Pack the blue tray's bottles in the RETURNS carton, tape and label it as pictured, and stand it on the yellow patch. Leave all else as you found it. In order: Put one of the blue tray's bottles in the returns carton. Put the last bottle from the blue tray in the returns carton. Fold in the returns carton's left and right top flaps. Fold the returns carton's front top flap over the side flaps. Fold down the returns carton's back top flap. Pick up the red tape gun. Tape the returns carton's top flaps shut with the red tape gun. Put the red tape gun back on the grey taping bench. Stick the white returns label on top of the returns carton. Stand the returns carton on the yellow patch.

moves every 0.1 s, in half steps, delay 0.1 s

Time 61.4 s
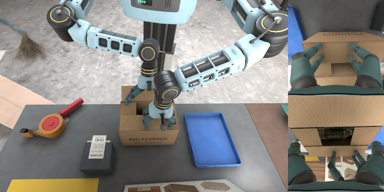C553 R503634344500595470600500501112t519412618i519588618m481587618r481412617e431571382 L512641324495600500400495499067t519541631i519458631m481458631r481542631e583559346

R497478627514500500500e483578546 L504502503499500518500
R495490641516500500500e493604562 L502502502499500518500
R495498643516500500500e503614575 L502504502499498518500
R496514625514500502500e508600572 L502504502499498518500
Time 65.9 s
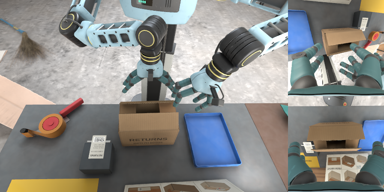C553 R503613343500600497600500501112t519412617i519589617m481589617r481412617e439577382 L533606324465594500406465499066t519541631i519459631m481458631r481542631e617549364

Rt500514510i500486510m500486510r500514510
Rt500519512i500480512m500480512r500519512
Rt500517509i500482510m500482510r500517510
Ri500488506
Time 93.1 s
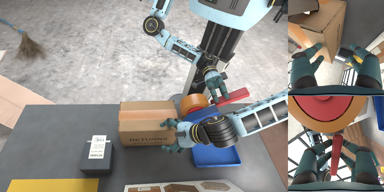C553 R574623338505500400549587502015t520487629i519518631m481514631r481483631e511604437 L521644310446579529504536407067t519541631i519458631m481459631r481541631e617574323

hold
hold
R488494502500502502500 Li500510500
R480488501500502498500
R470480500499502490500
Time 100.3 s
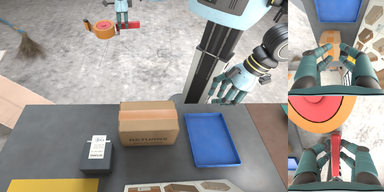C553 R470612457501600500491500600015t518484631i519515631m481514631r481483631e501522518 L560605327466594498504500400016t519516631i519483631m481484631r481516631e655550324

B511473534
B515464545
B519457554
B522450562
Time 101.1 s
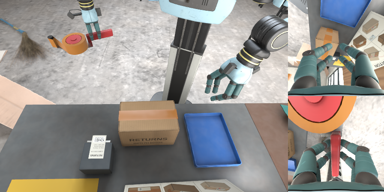C553 R434613428501600500461500592015t518484631i519515631m481514631r481483631e449522497 L558605332468594488534500406016t519516631i519483631m481484631r481516631e651550354

B529437580
B528439578
B527442574
B525446568
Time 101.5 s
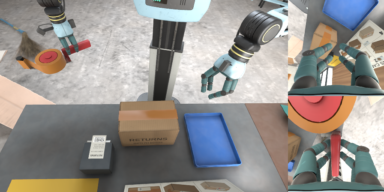C553 R412613399501600500442501581015t518484631i519515631m481514631r481483631e412522471 L556605334472594481554500416016t519516631i519483631m481484631r481516631e641550378

R506494501 B522451561
B518458553
B514466543
B511475532
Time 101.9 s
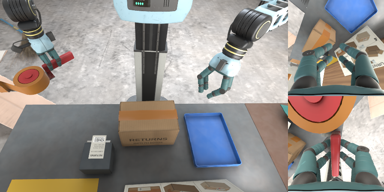C553 R402613375501600501429500570015t518484631i519515631m481514631r481483631e387522444 L554605335475594477568500427016t519516631i519483631m481484631r481516631e630550394

B507484520
hold
hold
hold
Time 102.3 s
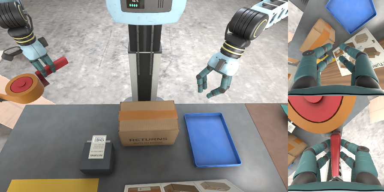C553 R399613368501600501425500566015t518484631i519515631m481514631r481483631e380522433 L553605335477594476571500430016t519516631i519483631m481484631r481516631e625550399

hold
Rt500526486i500460472
hold
hold
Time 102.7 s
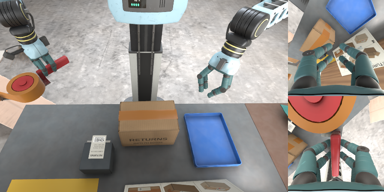C553 R400613368501600500425500567015t518484631i519515631m481514631r481483631e380522433 L554605336476594476571500430016t519516631i519483631m481484631r481516631e625550399

hold
hold
R504510501
R501530496
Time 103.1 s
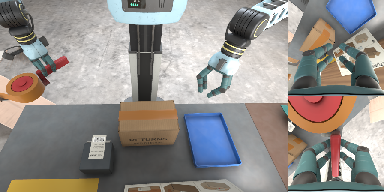C553 R400613368501600500425500567015t518484631i519515631m481514631r481483631e380522433 L554605336476594476571500430016t519516631i519483631m481484631r481516631e625550399

R500564488
R499594482497498504500
R499618480
R501632480
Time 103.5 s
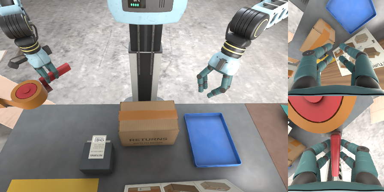C553 R400623366500600501425500566015t518484631i519515631m481514631r481483631e378527429 L554605336476594476571500430016t519516631i519483631m481484631r481516631e625550399

R500638484
R502640488496498501500
R501642490
R503640492
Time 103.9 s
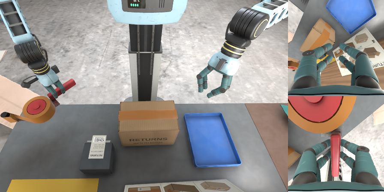C553 R399645363500600501425500566015t518484631i519515631m481514631r481483631e374542420 L554605336476594476571500430016t519516631i519483631m481484631r481516631e625550399

R503630494
R503614496
R502590498
R502568500
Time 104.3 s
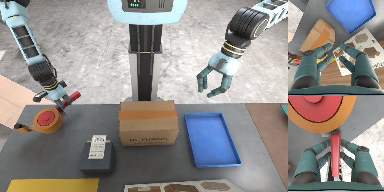C553 R399665361501600500424500565015t518484631i519515631m481514631r481483631e375559415 L554605336476594476571500430016t519516631i519483631m481484631r481516631e625550399

R502550502
R499540504
R500528502
R500520500
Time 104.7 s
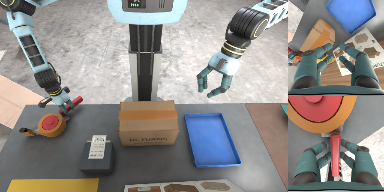C553 R399674362500600500424500565015t518484631i519515631m481514631r481483631e377566413 L554605336476594476571500430016t519516631i519483631m481484631r481516631e625550399

hold
hold
hold
hold
hold
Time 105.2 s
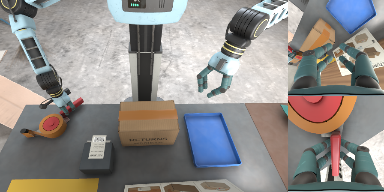C553 R399677361500600499424500565015t518484631i519515631m481514631r481483631e378568413 L554605336476594476571500430016t519516631i519483631m481484631r481516631e625550399

hold
R500498502
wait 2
R500498502500500500500t500514494i500477490m500478490r500525488
Rt500499500i500499500m500499500r500499500
R500498502t500498500i500502500m500502500r500498500
Rt500496500i500504500m500504500r500496500
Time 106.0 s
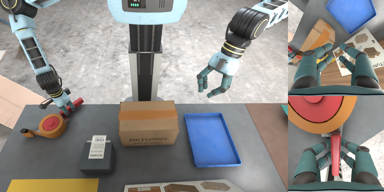C553 R399677361500600500424500565018t518482631i519517631m481516631r481482631e378568413 L554605336476594476571500430016t519516631i519483631m481484631r481516631e625550399

Rt500494500i500506500m500507500r500494500
Rt500494500i500506500m500507500
Rt500497500m500505500r500497500
Rt500499500
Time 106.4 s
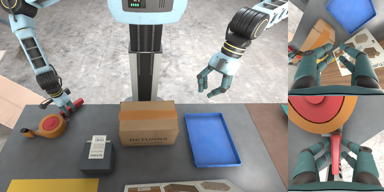C553 R399677361500600500424500565030t518476631i519523631m481523631r481476631e378568413 L554605336476594476571500430016t519516631i519483631m481484631r481516631e625550399

R502494502
R502484502 L500500502500504498500
R502466502 L500498502501506496500
R502446500 L500498502501512494500
R508432497498500498500 L500498502501516492500
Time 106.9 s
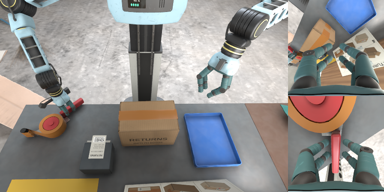C553 R399675362500600499424500565032t518476631i519524631m481524631r481476631e377567413 L554605336477594476570499429016t519516631i519484631m481484631r481516631e625550398

R520428491495496493500 L500498502502520488500
R541438482488492484500 L500500502504522486500
R567458469478488472500 L500498502504524486500
R591480457469488463500 L500500500504524486500
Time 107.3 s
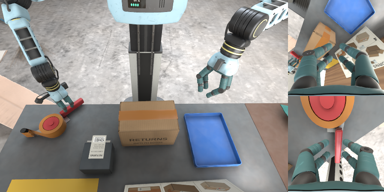C553 R402664360503600497423504564032t518476631i519524631m481524631r481476631e375560414 L554605336480596479563497423016t519516631i519483631m481484631r481516631e624550396

R613498448460488454500 L500498500504524488500
R624506443455490449500 L500498502504524488500
R630508442451496446500 L500498502504524488500
R626504444450502444500 L500500502504526486500
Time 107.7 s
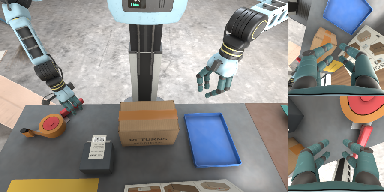C553 R418662352524595480423531556032t518476631i519524631m481524631r481476631e376561414 L554605336484597484552495415016t519516631i519484631m481484631r481516631e622550392

R619498445450512444500 L500500502504526486500
R609494445451520446500 L500500502506526489500
R599492448453528449500e532580517 L500498502506524489500
R588492452454536453500e544606547 L500498502506524489500
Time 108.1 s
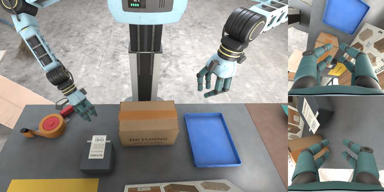C553 R437662342548576456439565545032t518476631i519524631m481524631r481476631e378570414 L554605336489599488540494408016t519516631i519483631m481483631r481516631e621550389

R571494458458546457500e562624576 L502498502506524489500
R550498465461554464500e583630597 L500498502505526491500
R528504472466564469500e598622601 L500500502505526491500
R513512482473570478500e607608595 L500500502505526491500
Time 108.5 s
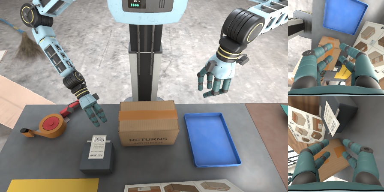C553 R450660334552550431466586537032t518476631i519524631m481524631r481476631e386587422 L554605336493599493527495404016t519516631i519483631m481484631r481516631e619550386

R503522492480574483500e611592581 L500500500508526489500
R498528502487572490500 L500498500507524491500
R495532509495568495500 L500498500507522491500
R494530513498556500500 L500500502505518493500
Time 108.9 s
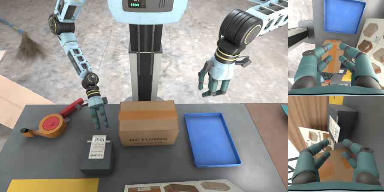C553 R451662330528535411489594534032t518476631i519524631m481524631r481476631e402602435 L554605336498600497513497401016t519516631i519483631m481483631r481516631e617549383

R494524515500544500500 L499500504505514495500
R496516514502530502500
hold
L498498502500502500500
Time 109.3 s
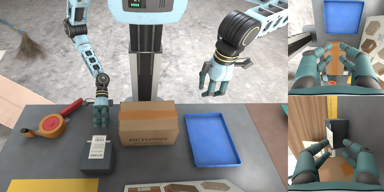C553 R450666332504534406499594534032t518476631i519524631m481524631r481476631e413608439 L554605336501600500504500400016t519516631i519483631m481484631r481516631e615549381

R500502502500502500500
hold
R500500502
hold
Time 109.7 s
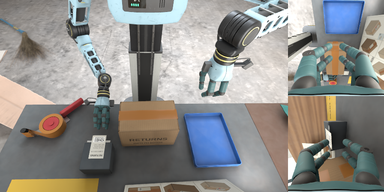C553 R450667332501535406499594535032t518476631i519524631m481524631r481476631e415608440 L554605336501600500503500400016t519516631i519483631m481484631r481516631e615549381

hold
R499498490t500505500i500494500m500495500r500505500
R498498475
R496498457498502500500t500505500m500495500r500505500 L500500502
R495498449t500503499i500494498m500494498r500506498
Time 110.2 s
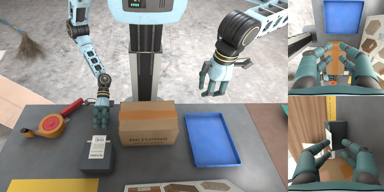C553 R450666331501535406499594535025t518479631i519521631m481521631r481479631e415609439 L554605336501600500503500400016t519516631i519484631m481484631r481516631e615549381

R498498447t500509497i500486495m500486495r500515495
R499498451t500501500i500499500m500499500r500501500
R500498462i500503501r500497501
R500498472
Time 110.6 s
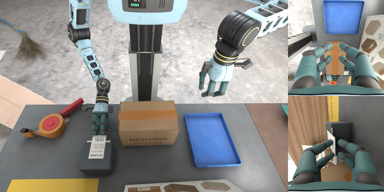C553 R449666323500534406500594534009t518486629i519511629m481512629r481489629e417611434 L554605336501600500503500400016t519516631i519483631m481484631r481516631e615549381

R498498484t500498501
R499498492
hold
hold
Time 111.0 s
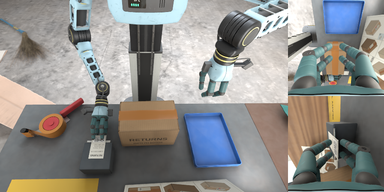C553 R449666319500534406500594534019t518482631i519517631m481517631r481483631e418612431 L554605336501600500503500400016t519516631i519483631m481484631r481516631e615549381

hold
Rt500505500i500496500m500496500r500504500
hold
Rt500505500m500496500
Rt500505500i500496500m500496500r500504500
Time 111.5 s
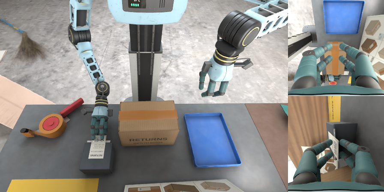C553 R449666319500534406500594534014t518485631i519515631m481515631r481485631e418612431 L554605336501600500503500400016t519516631i519483631m481484631r481516631e615549381

Rt500505500i500496500m500496500r500504500
Rt500505500m500496501
Rt500505499i500496500m500496500r500504500
Rt500505500i500496501m500495500r500504501
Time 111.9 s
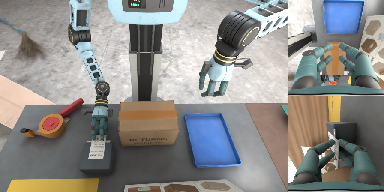C553 R449666319500534406500594534004t518491631i519511631m481511631r481489631e418612431 L554605336501600500503500400016t519516631i519483631m481484631r481516631e615549381

R500496502t500501500i500496501m500494500
R500490502i500495500r500504500
R500480500t500504498i500495498m500495498r500505498
R500468498t500511495i500487493m500488493r500513493
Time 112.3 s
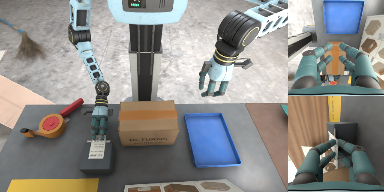C553 R449666319500534406500594534000t518493632i519508632m481507632r481492632e418612431 L554605336501600500503500400016t519516631i519483631m481484631r481516631e615549381

R498454498t500516491i500481488m500480487r500521487
R498442500500498498500t500516491i500479487m500479487r500522487
R499428508t500515492
R500414516
